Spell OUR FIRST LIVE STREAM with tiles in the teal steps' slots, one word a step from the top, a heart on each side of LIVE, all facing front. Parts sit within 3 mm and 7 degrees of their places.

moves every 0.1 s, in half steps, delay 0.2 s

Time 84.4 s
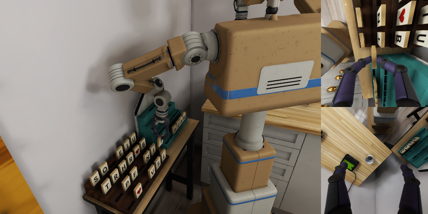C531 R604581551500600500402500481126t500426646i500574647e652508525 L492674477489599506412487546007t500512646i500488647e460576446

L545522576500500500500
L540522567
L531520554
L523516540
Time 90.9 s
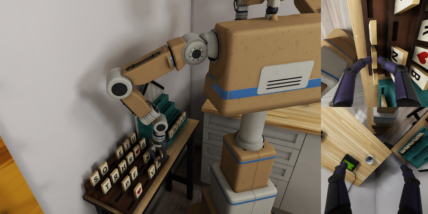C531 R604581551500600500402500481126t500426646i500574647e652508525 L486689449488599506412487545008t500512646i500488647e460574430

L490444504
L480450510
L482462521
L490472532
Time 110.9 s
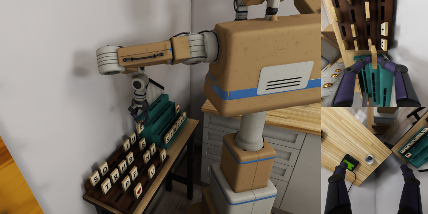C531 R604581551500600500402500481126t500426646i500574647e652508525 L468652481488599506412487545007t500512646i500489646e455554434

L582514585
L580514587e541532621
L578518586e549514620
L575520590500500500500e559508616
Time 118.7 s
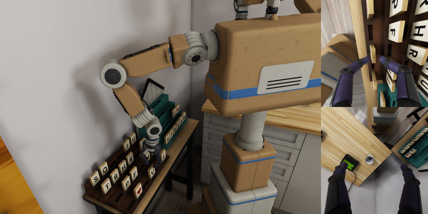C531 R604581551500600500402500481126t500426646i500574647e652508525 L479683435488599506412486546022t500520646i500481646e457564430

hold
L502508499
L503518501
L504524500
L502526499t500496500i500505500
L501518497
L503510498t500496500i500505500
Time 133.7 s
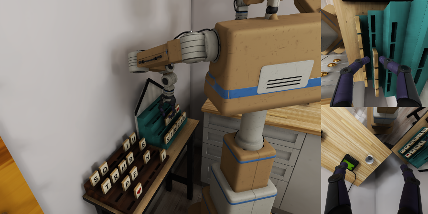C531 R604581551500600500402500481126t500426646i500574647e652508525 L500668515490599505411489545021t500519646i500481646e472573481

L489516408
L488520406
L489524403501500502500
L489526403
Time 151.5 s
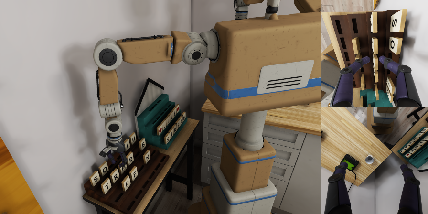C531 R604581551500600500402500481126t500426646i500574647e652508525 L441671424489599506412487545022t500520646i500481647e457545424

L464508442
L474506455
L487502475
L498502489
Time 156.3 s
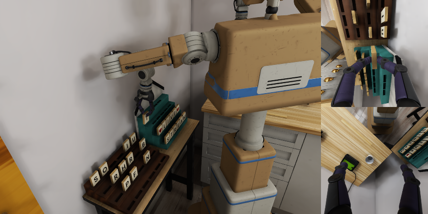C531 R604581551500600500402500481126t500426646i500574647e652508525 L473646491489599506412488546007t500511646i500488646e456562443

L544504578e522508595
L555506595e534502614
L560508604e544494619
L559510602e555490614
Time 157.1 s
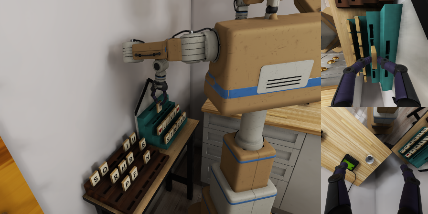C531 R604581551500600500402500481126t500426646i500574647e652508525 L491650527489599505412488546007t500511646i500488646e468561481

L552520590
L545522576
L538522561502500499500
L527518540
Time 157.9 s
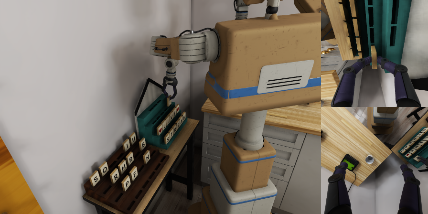C531 R604581551500600500402500481126t500426646i500574647e652508525 L505658554489599505412488545007t500511646i500488646e497563506

hold
hold
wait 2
L503496493
hold
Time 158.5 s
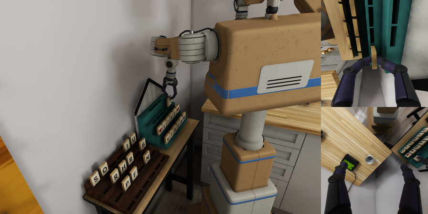C531 R604581551500600500402500481126t500426646i500574647e652508525 L505658554489599505412488545007t500511646i500488646e497563505

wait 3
L502500496
L502502496498500501500
L502506496
L502508496
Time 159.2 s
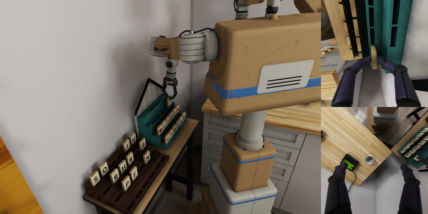C531 R604581551500600500402500481126t500426646i500574647e652508525 L506658554489599505412488545007t500511646i500488646e497563505

L501508497
L501508497
L502508496
L502508496
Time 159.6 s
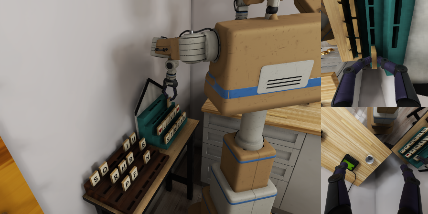C531 R604581551500600500402500481126t500426646i500574647e652508525 L505660554489599504412488546007t500511646i500488646e498565506

hold
hold
hold
Lt500495498i500509496
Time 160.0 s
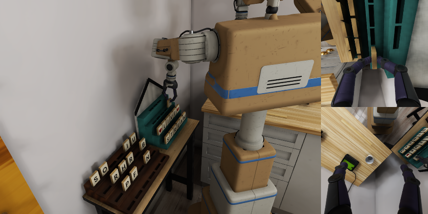C531 R604581551500600500402500481126t500426646i500574647e652508525 L505662554489599504412488545007t500511646i500488646e499566506

L502496496t500499500i500501500
Lt500502500i500498500
L502494496t500504500i500496500
L502492496t500506500i500495500
L502488496t500506500i500495500
L501476494i500497500
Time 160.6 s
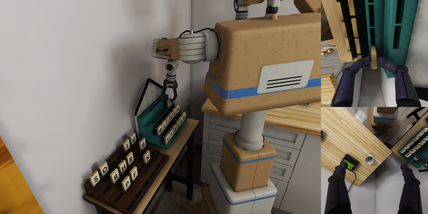C531 R604581551500600500402500481126t500426646i500574647e652508525 L505662554489599505412488546012t500514646i500485647e499566506

L500464493
L493462481
L485468465
L474474448
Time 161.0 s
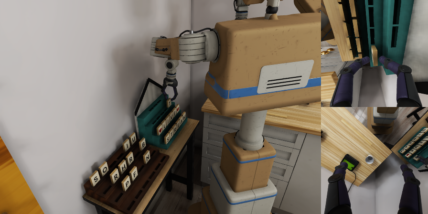C531 R604581551500600500402500481126t500426646i500574647e652508525 L505659554489599505412488546022t500519646i500481647e497563505

L467480436
L459486424
L454490416
L448494405e427488433
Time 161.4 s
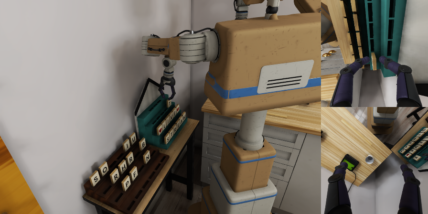C531 R604581551500600500402500481126t500426646i500574647e652508525 L501653545489599505412488545022t500520646i500481647e485560499

L445496402500500500500
L444498400
L445502398
L442504397
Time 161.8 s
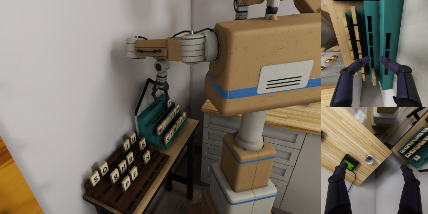C531 R604581551500600499402500481126t500426646i500574647e652508525 L490652526489599506412487545022t500520646i500481647e470558485

L441506398
L439508399
L439508399
L436510398
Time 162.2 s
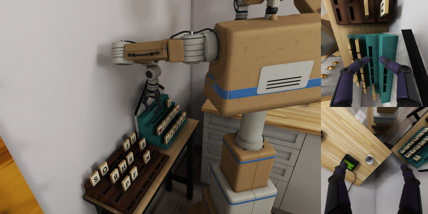C531 R604581551500600500402500481126t500426646i500574647e652508525 L478653506489599506412487545022t500520646i500481647e459558464

L436510398
L438510402501500502500
L437510403
L434512402
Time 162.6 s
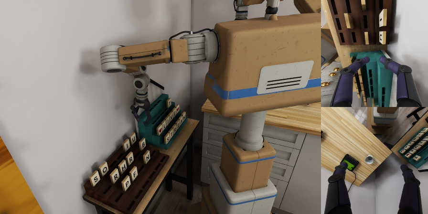C531 R604581551500600500402500481126t500426646i500574647e652508525 L465656485489599505412488545022t500520646i500481647e455555441

L434514402
L435514404
L435512404e516482443
L434514402e516486450
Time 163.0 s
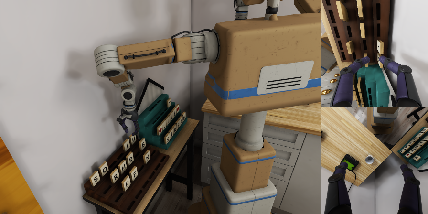C531 R604581551500600500402500481126t500426646i500574647e652508525 L453659468488599506412487545022t500520646i500481647e457550422

L435514404
L434514407501500502500
L437514407
L439514411
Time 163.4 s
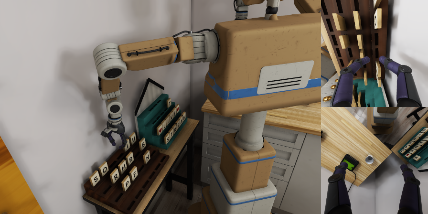C531 R604581551500600500402500481126t500426646i500574647e652508525 L438663446489599506412487545022t500520646i500481647e460547413

L443512417
L451512429501500502500
L455510436
L464504450499500503500e483516544
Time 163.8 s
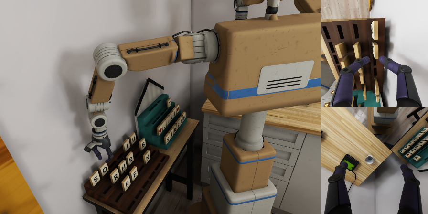C531 R604581551500600500402500481126t500426646i500574647e652508525 L425667427488599506412487545022t500520646i500481647e461548412

L473502460e481518559
L492504476e485520547
hold
L504498500
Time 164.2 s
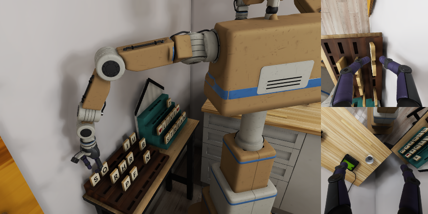C531 R604581551500600500402500481126t500426646i500574647e652508525 L417669416488599506412486546022t500520646i500481647e458551420

hold
hold
hold
hold
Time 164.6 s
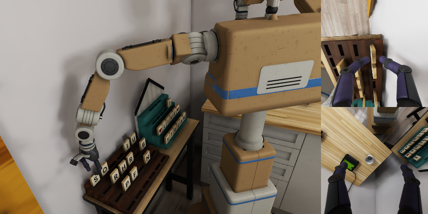C531 R604581551500600500402500481126t500426646i500574647e652508525 L417669415488599506412486545022t500520646i500481647e457552422

hold
hold
L504496502502500499500
hold
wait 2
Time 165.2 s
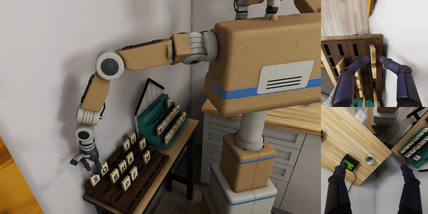C531 R604581551500600500402500481126t500426646i500574647e652508525 L417670416488599507412486545022t500520646i500481647e457553422

L502504499
L502514499
L503522501
L504524500t500495500i500505500
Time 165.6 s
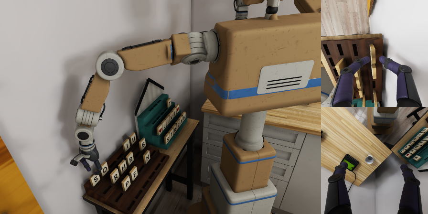C531 R604581551500600500402500481126t500426646i500574647e652508525 L417671416488599507412486545022t500520646i500481647e457554423

L504518500
L503510498t500495500i500505500
L503500498t500495500i500505500
L503496498t500495500i500505500
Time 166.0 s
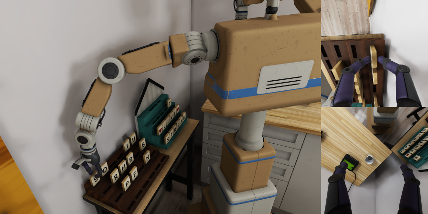C531 R604581551500600500402500481126t500426646i500574647e652508525 L417676416488599506412487545014t500515646i500485647e457561429

Lt500499500i500501500e500498493
L502494499t500497498i500507497
L502484499t500493496i500513494
L503474501t500490495i500516492
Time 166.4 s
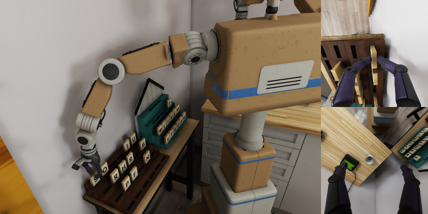C531 R604581551500600500402500481126t500426646i500574647e652508525 L417676416488599507412486545010t500513646i500487647e457562428

L502454499i500515493
L503440498t500490496
L508430497
L512426500
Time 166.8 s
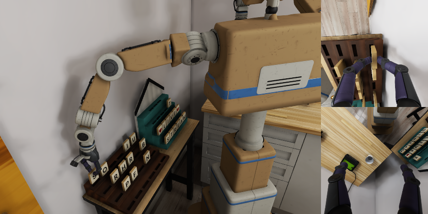C531 R604581551500600500402500481126t500426646i500574647e652508525 L416670416488599507412486545007t500512645i500488646e457555425

L517428508
L525434522
L536442539
L544450551
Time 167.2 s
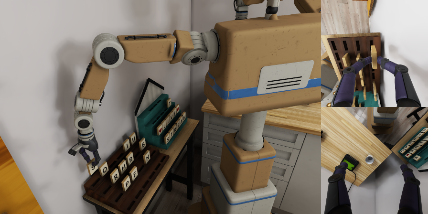C531 R604581551500600500402500481126t500426646i500574647e652508525 L419656417487599507412486545007t500512645i500488646e460540417

L551458562
L557464573
L563472581
L567478588499500498500
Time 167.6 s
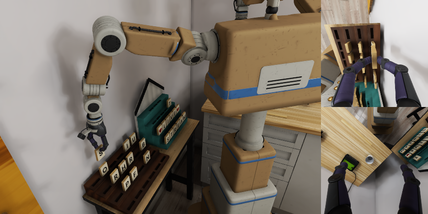C531 R604581551500600500402500481126t500426646i500574647e652508525 L427647429487599506412486546007t500512645i500488646e463528414

L569482591
L570486593e488520515
L570492593
L570494596
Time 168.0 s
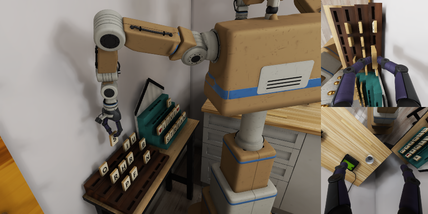C531 R604581551500600500402500481126t500426646i500574647e652508525 L440642447488599506412486546007t500512645i500488646e463525416

L571498597
L570500596
L568504597
L569506598499500498500
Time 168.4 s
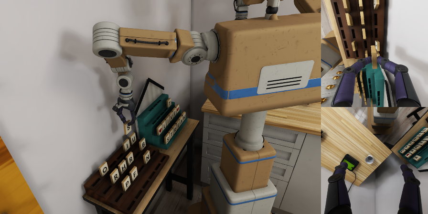C531 R604581551500600500402500481126t500426646i500574647e652508525 L454642467488599506412487545007t500512645i500488646e459533422

L568508597
L567510595e503602599
L561510587500500500500e512560606
L554508579e517524605
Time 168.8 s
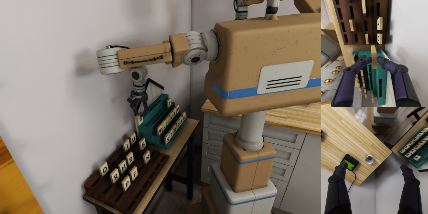C531 R604581551500600500402500481126t500426646i500574647e652508525 L467644488490599506412488545007t500512645i500488646e455554436

L553508577e523512604
L559510586e531506610
L563514593e541500614
L562516595e551496612
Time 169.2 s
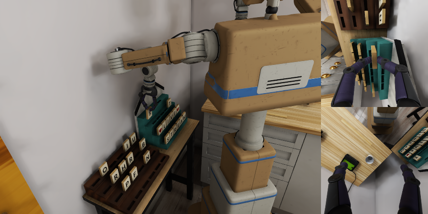C531 R604581551500600500402500481126t500426646i500574647e652508525 L478647505490599505412488546007t500512645i500488646e458563457

L559518590500500500500e558490603
L556518585e561482594
L552518579e565482584
L546518570e567496573
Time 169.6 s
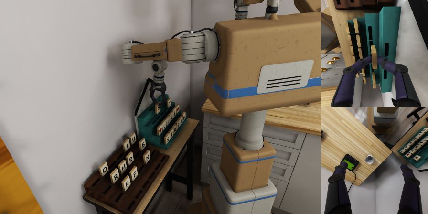C531 R604581551500600500402500481126t500426646i500574647e652508525 L490651525490599505412489546007t500512645i500488646e468562480

L541520562e560506554
L534520547
L525516532
L513506513
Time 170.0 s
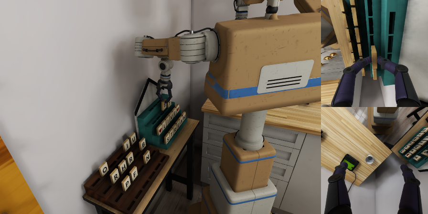C531 R604581551500600500402500481126t500426646i500574647e652508525 L498656540490599505412489546007t500512645i500488646e480560495

hold
hold
hold
hold
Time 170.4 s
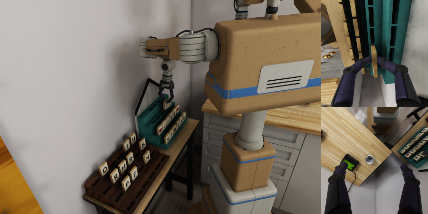C531 R604581551500600500402500481126t500426646i500574647e652508525 L500658543490599505412488546007t500512645i500488646e485562498

L502498496
hold
hold
hold
hold
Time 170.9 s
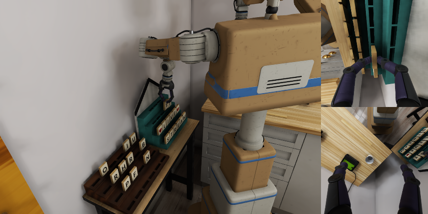C531 R604581551500600500402500481126t500426646i500574647e652508525 L500658543490599505412488546007t500512645i500488646e485562498

L502500496
L503502498
L503506498
L503506498
L502508496
L501508497501500502500
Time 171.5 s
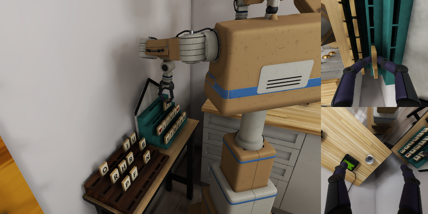C531 R604581551500600500402500481126t500426646i500574647e652508525 L500659543490599505412488546007t500512645i500488646e485563498

L501508497
L503508498
hold
hold
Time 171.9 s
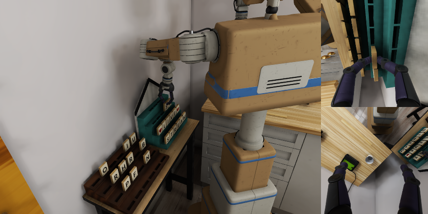C531 R604581551500600500402500481126t500426646i500574647e652508525 L500661543489599505412488546007t500512645i500488646e485564498

hold
Lt500495498i500509497
Lt500499500i500501500
Lt500502500i500498500
L502494496t500504500i500496500
L502492496t500504500i500496500
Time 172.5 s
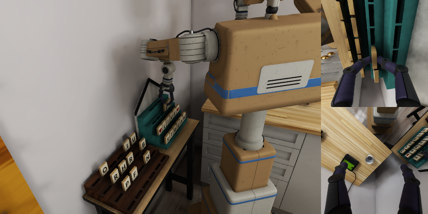C531 R604581551500600500402500481126t500426646i500574647e652508525 L500662543489599506412488546009t500513646i500487647e486565498

L502486499t500503500i500497500
L502476499t500503500i500497500
L501466494
L496466482
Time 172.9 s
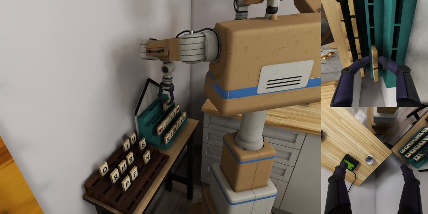C531 R604581551500600500402500481126t500426646i500574647e652508525 L500661543489599506412488546017t500517646i500483647e485564498

L487472464t500501500i500499500
L476482447
L469490432
L462498417
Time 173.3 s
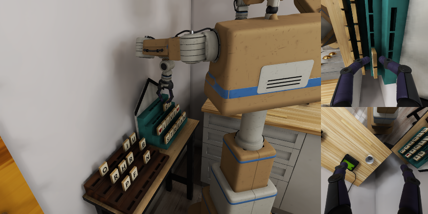C531 R604581551500600500402500481126t500426646i500574647e652508525 L498655538489599506412487546021t500519646i500481647e481561495

L460502410
L455506403
L452510398
L450516397
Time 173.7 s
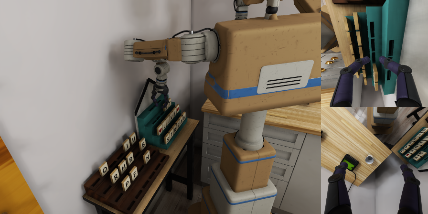C531 R604581551500600500402500481126t500426646i500574647e652508525 L490655522489599506412487546021t500519646i500481647e470560483

L447518394
L450518397
L447520394501500502500
L447522396
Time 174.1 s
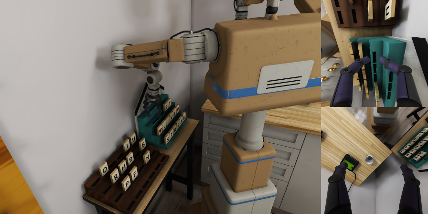C531 R604581551500600500402500481126t500426646i500574647e652508525 L479659501489599506412487546021t500519646i500481647e460560464

L447524396
L447526396
L446524399
L448524405
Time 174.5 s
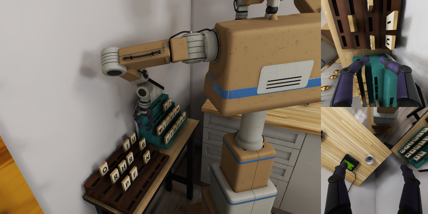C531 R604581551500600500402500481126t500426646i500574647e652508525 L468664480488599506412487546021t500519646i500481647e455558443

L454522411
L457520421
L463518429
L470516441
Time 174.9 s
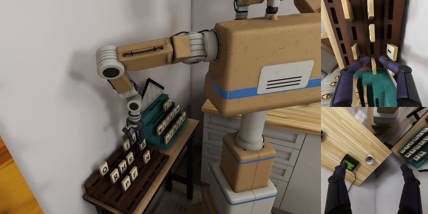C531 R604581551500600500402500481126t500426646i500574647e652508525 L458670461488599506412487546021t500519646i500481647e456553428

L478512454501500502500
L488506474
hold
L503498498
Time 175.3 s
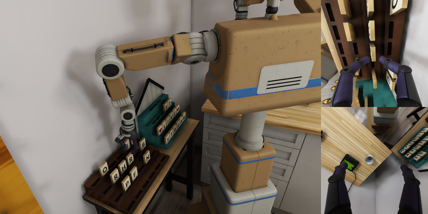C531 R604581551500600500402500481126t500426646i500574647e652508525 L452674450488599506412486546021t500519646i500481647e457551424

hold
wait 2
L502506499
L503518501
L503524501
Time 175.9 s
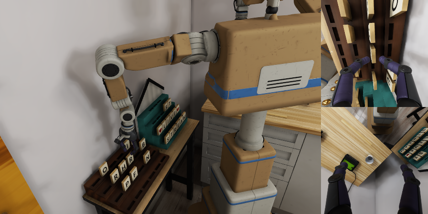C531 R604581551500600500402500481126t500426646i500574647e652508525 L452674449488599506412486546021t500519646i500481647e457551424

L503524498t500496500i500505500
L502518496
L503510498i500505500
Lt500496501i500505500
